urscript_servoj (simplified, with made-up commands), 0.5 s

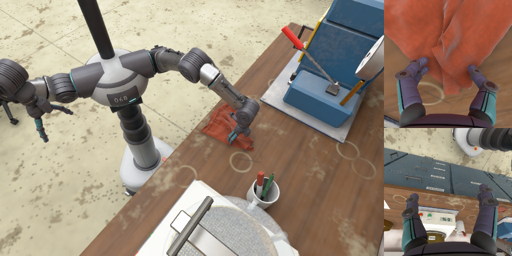R joints 159 56 66 108 -45 -102 -82, 240 -200 224, 13 13 -98, -71 71 0, 83, tips 0 -50 96, 8 49 97, -8 49 97. L joints 125 9 -28 66 19 -61 -121, 402 343 12, 0 1 -100, -4 100 1, 57, tips 0 35 96, 8 -34 97, -8 -34 97. Torso joints 272. Camera 709 -7 738, -49 24 -84, 43 90 1
right: servoj([2.7741, 0.9765, 1.1567, 1.8852, -0.7894, -1.7757, -1.4323])
right: rq_move(0)
right: set_thumb([0.000, -0.050, 0.096])
right: set_index([0.008, 0.049, 0.097])
right: set_middle([-0.008, 0.049, 0.097])
left: servoj([2.1755, 0.1609, -0.4845, 1.1558, 0.3398, -1.0624, -2.1112])
left: rq_move(79)
left: set_thumb([0.000, 0.035, 0.096])
left: set_index([0.008, -0.034, 0.097])
left: set_middle([-0.008, -0.034, 0.097])
set_torso([0.272])

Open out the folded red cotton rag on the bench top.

right: servoj([2.7736, 0.9755, 1.1566, 1.8840, -0.7894, -1.7756, -1.4327])
left: servoj([2.1809, 0.1414, -0.4769, 1.1799, 0.3429, -1.0488, -2.0992])
left: rq_move(29)
left: set_thumb([0.000, 0.041, 0.096])
left: set_index([0.008, -0.043, 0.097])
left: set_middle([-0.008, -0.042, 0.097])
